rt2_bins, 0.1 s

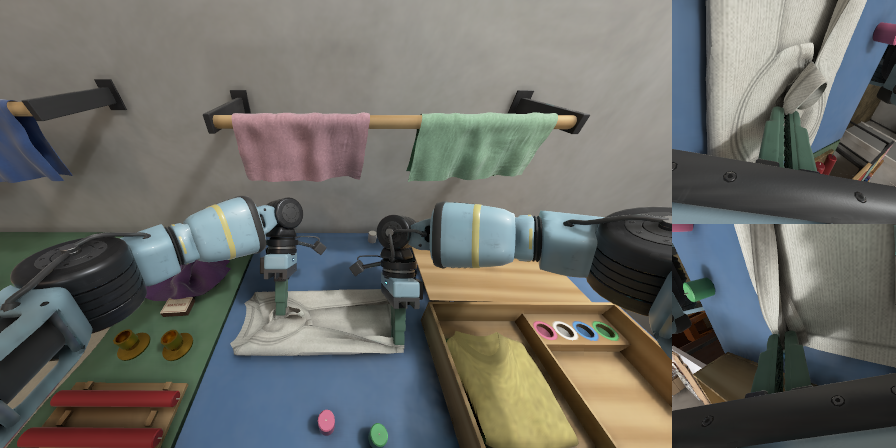R 431 -123 27, -63 2 -77, 77 0 -63, 4. L 490 120 31, -66 0 -75, -75 0 66, 3. Base. Head 0 38. Camera 215 0 480, 79 0 -61, 0 -100 0

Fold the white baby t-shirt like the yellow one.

0 129 128 128 128 127 128 202 129 128 128 128 125 128 204 128 128 128 128 128
